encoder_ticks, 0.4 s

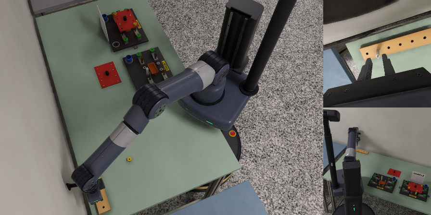R joints 11 74 34 0 71 22, 702 -129 914, 1 0 -100, -55 -84 0, 28. Torso joints 585. Base. Camera 800 259 2134, -41 -28 -87, -56 83 -1
2177,2886,2440,2047,2858,2296,28,585,0,0,2048

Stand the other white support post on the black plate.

2178,2918,2441,2051,2830,2293,20,585,0,0,2048
